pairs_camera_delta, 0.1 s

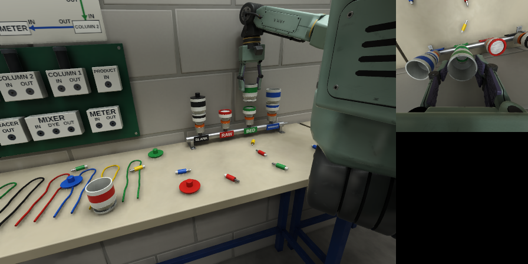R 209 -182 729, 7 93 35, -100 9 -4, 55. Base. Camera 316, -7 -93 -35

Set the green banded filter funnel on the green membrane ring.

position x=+0 y=+3 z=+1 grip=-4 | base forward=+0 left=+0 turn_left=+0.0
